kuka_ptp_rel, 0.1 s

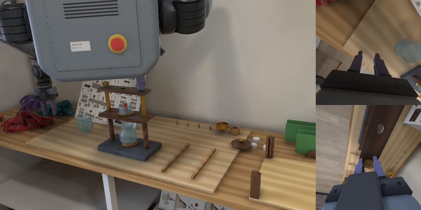R joints 109 21 -105 140 -71 6 118, 271 -77 309, 0 0 -100, 100 -1 0, 29. L joints 94 50 -127 84 -57 6 -54, 500 400 143, -1 0 -100, 2 -100 0, 35. Torso joints 589. Base. Camera -848 -170 611, 94 3 -33, 1 -100 -7

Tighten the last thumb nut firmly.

R: PTP_REL {A1 0.03, A2 -0.02, A3 -0.01, A4 0.05, A5 -0.01, A6 -0.09, A7 0.05}
R: GRIP(40.3)
